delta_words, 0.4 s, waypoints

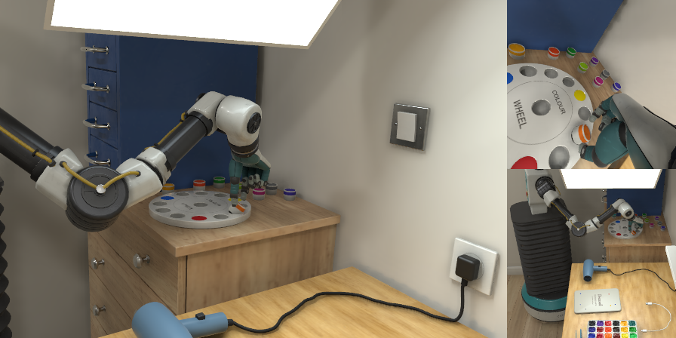R -16 325 1073, -9 100 0, 35 3 94, 24, tips 15 19 124, 15 74 125, 6 44 74, -10 40 66, -21 39 60. Base. Camera 377, 1 23 97, 100 -5 0

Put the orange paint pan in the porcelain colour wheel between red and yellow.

R right 1 down 3 away 3 tipnear 1 ccw 26 tipleft 3 open 1t500500500i500500500m500500500r500500500l500500500 B500500500
